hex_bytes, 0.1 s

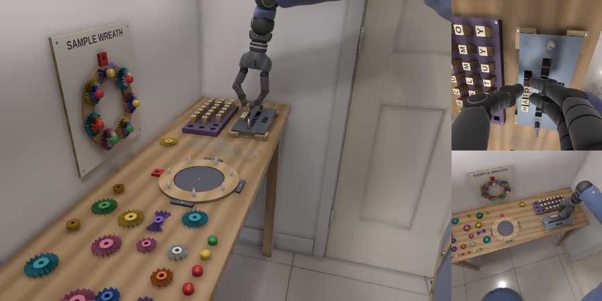R 83 402 1197, -14 99 -8, 95 12 -29, 8, tips 0 -16 177, 15 14 178, -15 15 178. Base. Camera 478, 0 45 89, 100 0 0

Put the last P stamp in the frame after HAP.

7FE80781980E8107E9FFF800800800800800800800800800800800800
